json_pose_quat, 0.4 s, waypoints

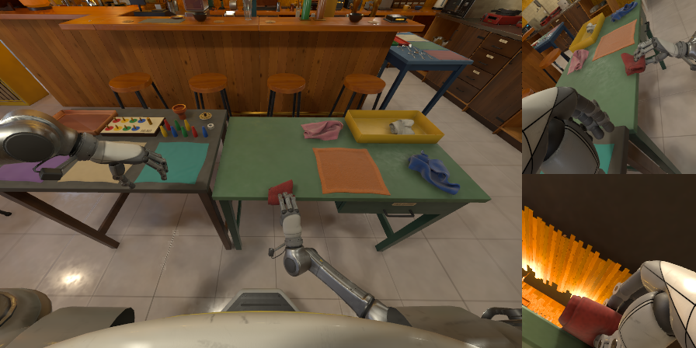R 500 -84 818, 98 12 -13, 12 2 99, 13, tips 16 37 133, 25 66 136, 7 66 136, -12 62 132. L 451 342 1002, 0 0 -100, -50 87 0, 71, tips 12 -8 134, 25 -94 136, 6 -95 135, -12 -95 131. Base. Head 0 50. Camera 130 2 1415, 64 0 -77, 0 -100 0
{"right": {"position": [0.500, -0.084, 0.818], "rotation": [0.439, 0.496, 0.563, 0.494], "gripper": 0.013, "thumb": [0.016, 0.037, 0.133], "index": [0.025, 0.066, 0.136], "middle": [0.007, 0.066, 0.136], "ring": [-0.012, 0.062, 0.132]}, "left": {"position": [0.451, 0.342, 1.002], "rotation": [0.001, -0.259, 0.966, 0.002], "gripper": 0.071, "thumb": [0.012, -0.008, 0.134], "index": [0.025, -0.094, 0.136], "middle": [0.006, -0.095, 0.135], "ring": [-0.012, -0.095, 0.131]}, "base": [0.000, 0.000, 0.000], "head": [-0.002, 0.871]}

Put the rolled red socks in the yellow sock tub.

{"right": {"position": [0.502, -0.086, 0.861], "rotation": [0.424, 0.531, 0.572, 0.459], "gripper": 0.000, "thumb": [0.017, 0.051, 0.128], "index": [0.023, 0.054, 0.132], "middle": [0.006, 0.059, 0.133], "ring": [-0.011, 0.058, 0.130]}, "left": {"position": [0.451, 0.342, 1.003], "thumb": [0.011, -0.008, 0.134], "index": [0.025, -0.095, 0.135], "middle": [0.006, -0.094, 0.135]}}
